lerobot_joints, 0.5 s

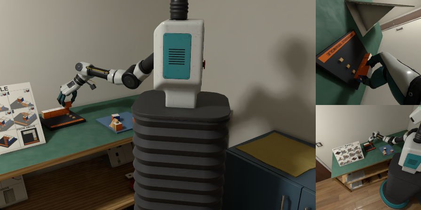R joints 40 24 55 43 -60 -77, 640 -429 91, 35 -30 -89, 65 76 0, 31, tips 15 23 125, 24 68 125, 7 69 126, -10 43 56, -22 41 51. Torso joints 453. Base. Camera -100 1121 639, 14 -94 -32, -99 -15 1
{"j1.pos": 40.4, "j2.pos": 24.4, "j3.pos": 55.5, "j4.pos": 43.4, "j5.pos": -60.0, "j6.pos": -77.4, "grip.pos": 32, "thumb_x.pos": 15.3, "thumb_y.pos": 22.7, "thumb_z.pos": 124.5, "index_x.pos": 23.9, "index_y.pos": 68.4, "index_z.pos": 125.3, "middle_x.pos": 6.6, "middle_y.pos": 68.6, "middle_z.pos": 125.5, "ring_x.pos": -9.8, "ring_y.pos": 43.1, "ring_z.pos": 55.6, "little_x.pos": -21.9, "little_y.pos": 41.4, "little_z.pos": 50.8, "t1.pos": 453.2, "forward.pos": 0.0, "left.pos": 0.0, "turn_left.pos": 0.0}

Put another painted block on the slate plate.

{"j1.pos": 38.2, "j2.pos": 24.0, "j3.pos": 57.1, "j4.pos": 43.1, "j5.pos": -58.3, "j6.pos": -77.4, "grip.pos": 17, "thumb_x.pos": 18.3, "thumb_y.pos": 41.7, "thumb_z.pos": 119.5, "index_x.pos": 22.6, "index_y.pos": 57.8, "index_z.pos": 122.7, "middle_x.pos": 6.1, "middle_y.pos": 59.2, "middle_z.pos": 122.6, "ring_x.pos": -9.9, "ring_y.pos": 42.5, "ring_z.pos": 55.7, "little_x.pos": -21.6, "little_y.pos": 41.4, "little_z.pos": 50.8, "t1.pos": 453.2, "forward.pos": 0.0, "left.pos": 0.0, "turn_left.pos": 0.0}
